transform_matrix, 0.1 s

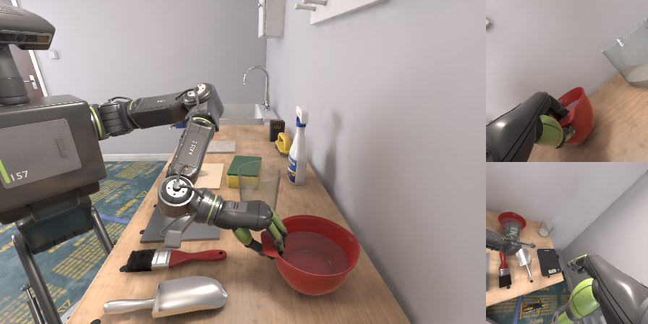R 355 -57 426, 0 0 -100, 100 0 0, 96, tips 15 -12 123, 21 106 124, 4 106 125, -13 107 122, -28 104 102. L 649 258 80, 43 33 -84, -66 -52 -54, 0, tips 16 -39 124, 22 -55 125, 5 -51 124, -12 -52 121, -27 -60 109. Camera 851 -41 441, -63 65 -42, 72 69 0
right matrix: 0.000 1.000 -0.002 0.355 1.000 0.000 -0.001 -0.057 -0.001 -0.002 -1.000 0.426; gripper: 0.096; thumb: 0.015 -0.012 0.123; index: 0.021 0.106 0.124; middle: 0.004 0.106 0.125; ring: -0.013 0.107 0.122; little: -0.028 0.104 0.102
left matrix: 0.616 -0.663 0.426 0.649 -0.788 -0.517 0.335 0.258 -0.002 -0.542 -0.841 0.080; gripper: 0.000; thumb: 0.016 -0.039 0.124; index: 0.022 -0.055 0.125; middle: 0.005 -0.051 0.124; ring: -0.012 -0.052 0.121; little: -0.027 -0.060 0.109

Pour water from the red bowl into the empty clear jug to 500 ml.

right matrix: 0.000 1.000 -0.001 0.355 1.000 0.000 -0.001 -0.057 -0.001 -0.001 -1.000 0.426
left matrix: 0.616 -0.639 0.461 0.649 -0.788 -0.501 0.358 0.257 0.002 -0.584 -0.812 0.090; thumb: 0.018 -0.066 0.110; index: 0.020 -0.040 0.118; middle: 0.005 -0.047 0.121; ring: -0.012 -0.048 0.119; little: -0.027 -0.057 0.108
